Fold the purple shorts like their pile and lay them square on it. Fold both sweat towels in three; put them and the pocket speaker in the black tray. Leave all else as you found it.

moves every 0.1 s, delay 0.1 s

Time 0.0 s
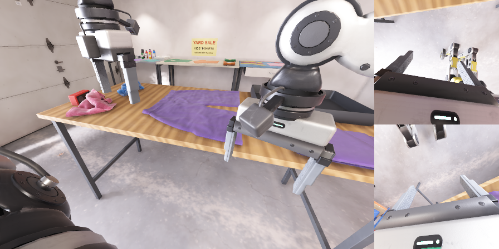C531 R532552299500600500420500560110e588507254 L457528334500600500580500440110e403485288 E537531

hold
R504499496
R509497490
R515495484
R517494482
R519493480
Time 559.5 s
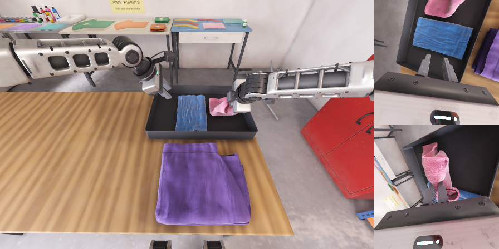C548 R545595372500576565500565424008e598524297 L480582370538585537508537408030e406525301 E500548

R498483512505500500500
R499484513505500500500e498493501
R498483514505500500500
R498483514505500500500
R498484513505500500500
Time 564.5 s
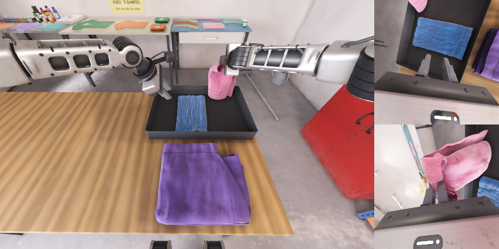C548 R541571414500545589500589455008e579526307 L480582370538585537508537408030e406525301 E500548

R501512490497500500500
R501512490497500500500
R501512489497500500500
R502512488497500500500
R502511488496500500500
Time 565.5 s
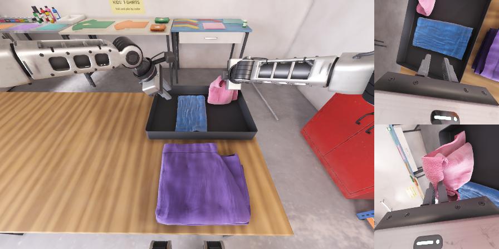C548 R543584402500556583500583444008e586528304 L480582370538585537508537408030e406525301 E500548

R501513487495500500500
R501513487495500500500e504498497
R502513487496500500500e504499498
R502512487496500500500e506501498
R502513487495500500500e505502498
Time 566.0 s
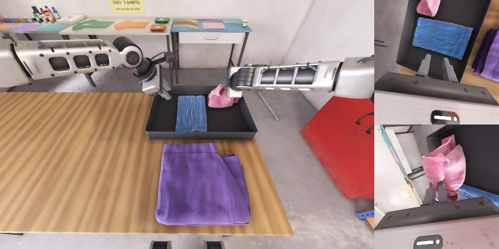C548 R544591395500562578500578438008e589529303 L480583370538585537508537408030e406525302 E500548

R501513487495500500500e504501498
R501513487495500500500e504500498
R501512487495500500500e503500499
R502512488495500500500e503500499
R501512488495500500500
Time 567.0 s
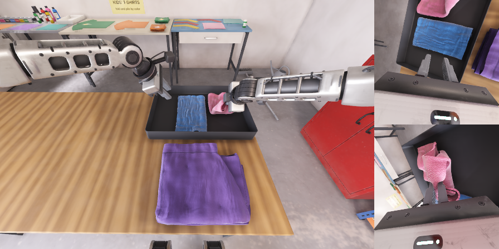C548 R545603382500575566500566425007e592530301 L480582370538585537508537408030e406525302 E500548

R501512489496500500500
R501511490496500500500
R501510491496500500500
R501510491496500500500
R501510491496500500500
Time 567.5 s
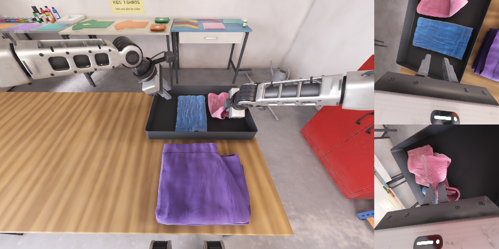C548 R546609376500580561500561420007e593531300 L480582370538585537508537408030e406525302 E500548

R500510492496500500500
R500509492496500500500
R500509493496500500500
R501508493497500500500
R500508494497500500500
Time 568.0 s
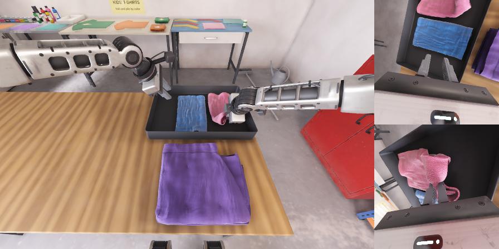C548 R546614372500583555500555417007e593533300 L480582370538585537508537408030e406525302 E500548

R500507494497500500500
R500507494497500500500
R501506495e500499500
R501504497e500498500
R499501499499500500500
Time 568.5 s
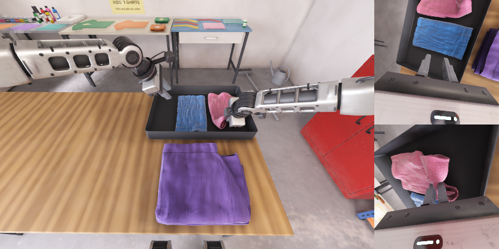C548 R546618369500585552500552415007e593533300 L480582370538585537508537408030e406525302 E500548

hold
hold
R500501499
R500503498
R500506497499499500500
R500507497
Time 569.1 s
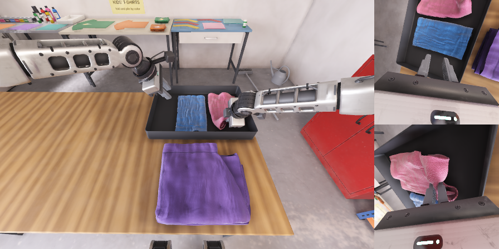C548 R546618369500586551500551414007e593533300 L480582370538585537508537408030e406525302 E500548

R500506497499500500500
R500504498499500499513
R500501500
R500499502500500500512
R500498504
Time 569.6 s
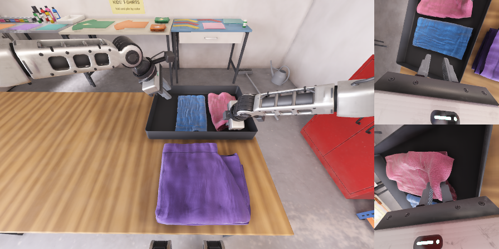C548 R546621368500587550501550413020e592535300 L480582370538585537508537408030e406525301 E500548

R500497504
hold
R500499501
hold
hold
hold
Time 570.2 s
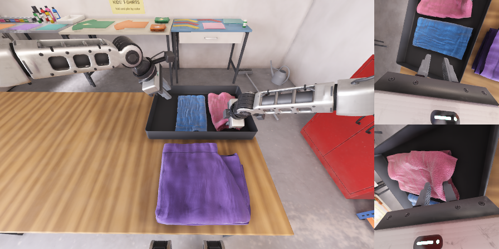C548 R546620369500586550500550414030e592534301 L480582370538585537508537408030e406525301 E500548

R499498498499500500500
R499495495498500500500
R499493494498500500500
R499492494498500500500
R500491494498500500500
R500490493497500500500
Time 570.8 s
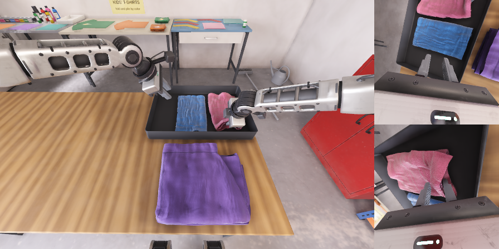C548 R546617367500588548500548412030e593532300 L480582370538585537508537408030e406525301 E500548

R500490493497500500500
R501490494497500500503
R503489496496501500500
R504488496495500501500
R504487497495500502500
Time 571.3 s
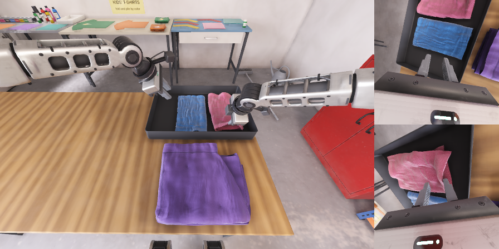C548 R546612364500590543500543410033e595529299 L480582370538585537508537408030e406525302 E500548

R505486497494500502505e505489496
R507486497493499502500e504491497
R508487498492499503503e505493496
R509490498492500503500
R510492498493500502503
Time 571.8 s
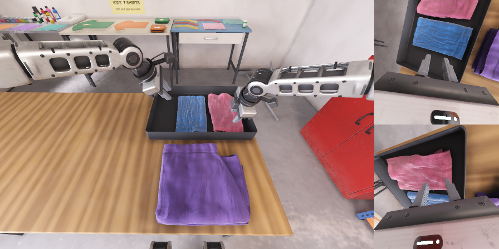C548 R549605362496595532499532405041e598525297 L480583370538585537508537408030e406525302 E500548

R510495499493499502500
R510498499493499502500
R510500500493500502500 L500500500
R510500500493500502504
R510500501494500501500
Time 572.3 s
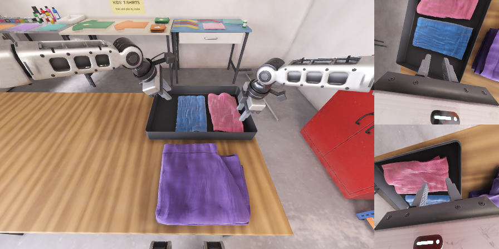C548 R555603361492598519499519402044e599525296 L480583370538585537508537408030e406525302 E500548

R510501501495499501500
R508500501495499501500
R507500501496500501500
R504500501498500501500
hold
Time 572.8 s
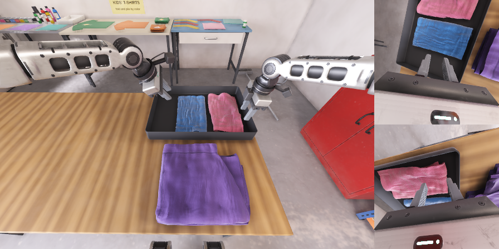C548 R559603362489599510500510400048e598527296 L480583370538585537508537408030e406525302 E500548

hold
hold
R500502500 L506501499499500500500
R500503500500500500503 L512501498498500500504
R500504500 L517502497498501500500
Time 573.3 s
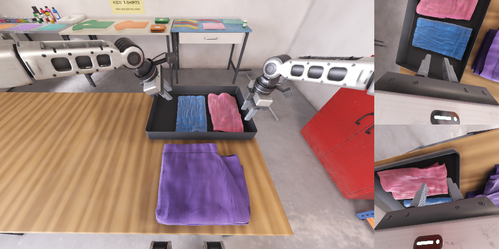C548 R560603362489599509500509400048e599527296 L481583369538585537508537407033e407525302 E500548

R500504500 L518503497498501500500
R500504500 L519504496497501499500
R500504500499500500500 L520504496496500499505
R500505500 L522505496496501499500
R500506500 L524506497497501500504
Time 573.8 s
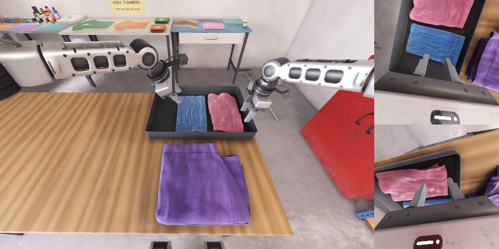C548 R560606362489599508500508400051e598529297 L491585367539587531507531405039e413527305 E500548

R500506500500500500503 L524508496496501500500e521501507
R500506500e499501502 L525509496496501499503
R500506501500500501500e499500501 L525509497496501499500
R500506501 L525510496496501499504
R500507500 L525512496496501500500
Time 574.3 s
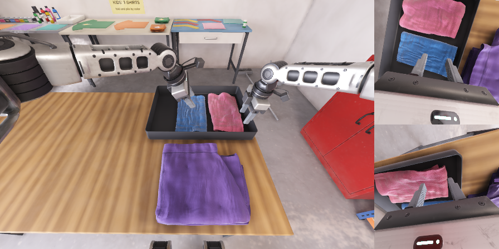C548 R560608362488599508500508400054e597529297 L505589366540588524505524403050e425528309 E500548

R500507500500500500503 L525512496496501500500
R500506500 L524513496495501500500
R500506500 L524514497496501500504
R500507500 L524517497496501500500
R501507500499500501500 L522518497496500501500
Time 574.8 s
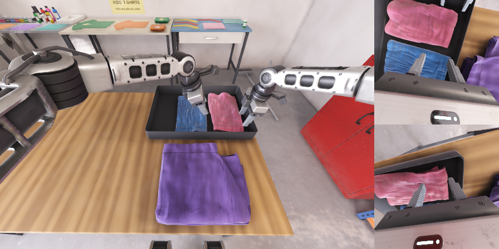C548 R560612362488599508500508400057e597531298 L518596364541590516503516401054e438534311 E500548

R501507500 L520519497496500501500
R500506500500500500503 L519519498497501500504
R499506500 L516519498497501500500
R500505500 L514519499497501501500
R500505500500501501500 L511519499
